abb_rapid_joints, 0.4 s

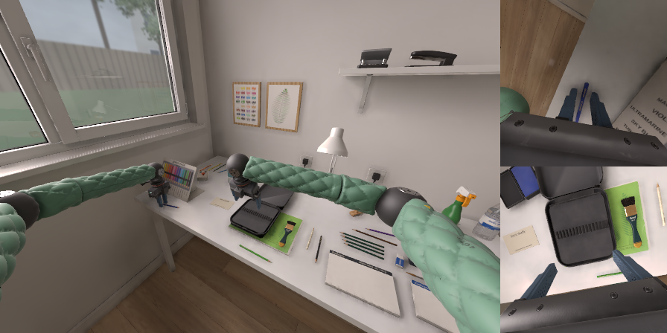R joints 81 15 -82 97 66 -100 102, 775 116 165, 26 -11 -96, -39 -92 0, 104. L joints 81 56 -95 67 90 -76 92, 893 622 12, 0 0 -100, 99 -16 0, 26. Torso joints 588. Base. Camera 156 18 639, 89 12 -43, 14 -99 0
T_ROB_R: MoveAbsJ [81.5,15.4,-82.4,97.4,65.8,-99.6,101.6], vmax, fine, tool0;
T_ROB_R: g_MoveTo 104.0;
T_ROB_L: MoveAbsJ [81.4,56.1,-95.1,66.6,89.8,-76.4,91.6], vmax, fine, tool0;
T_ROB_L: g_MoveTo 25.6;
Set_torso [588.3];
Set_base [0.0,0.0,0.0];

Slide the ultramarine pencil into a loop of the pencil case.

T_ROB_L: MoveAbsJ [81.4,56.0,-95.0,66.5,89.9,-76.4,91.6], vmax, fine, tool0;
T_ROB_L: g_MoveTo 3.8;
